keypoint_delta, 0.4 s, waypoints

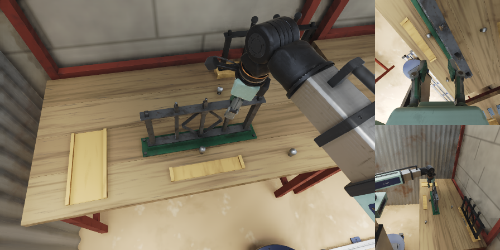R 138 481 358, -10 99 8, 34 -5 94, 48. Base. Camera 761, 2 85 52, 100 -3 0

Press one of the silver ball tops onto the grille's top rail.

R475626465465495543521497505
